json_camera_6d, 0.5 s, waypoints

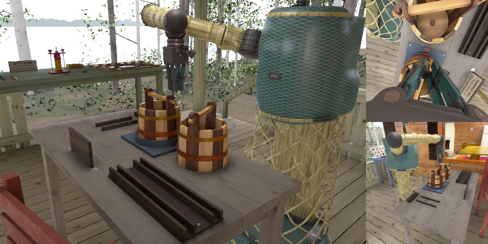R -29 -139 1124, -1 95 32, -78 20 -59, 14. Base. Camera 1271, 1 -95 -32
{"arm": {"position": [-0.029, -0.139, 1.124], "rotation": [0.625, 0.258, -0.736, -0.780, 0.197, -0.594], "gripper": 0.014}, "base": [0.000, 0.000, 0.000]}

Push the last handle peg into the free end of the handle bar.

{"arm": {"position": [-0.029, -0.132, 1.126], "rotation": [0.626, 0.257, -0.737, -0.780, 0.196, -0.594], "gripper": 0.008}, "base": [0.000, 0.000, 0.001]}
